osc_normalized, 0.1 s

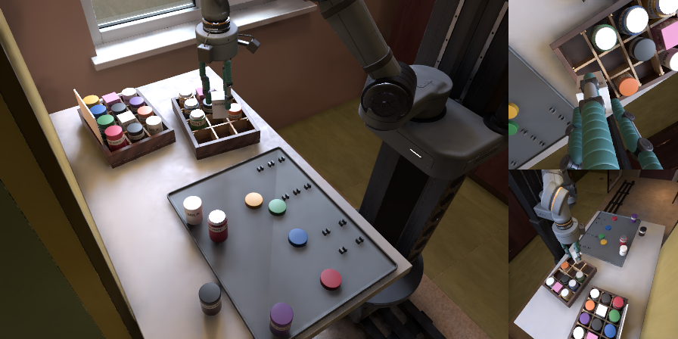R 456 -313 163, 0 0 -100, 8 -100 0, 50. Camera 853 464 779, -38 -58 -72, -84 53 2

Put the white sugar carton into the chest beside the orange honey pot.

[-0.028, -0.083, -0.006, 0.002, -0.013, 0.120, 0.28]
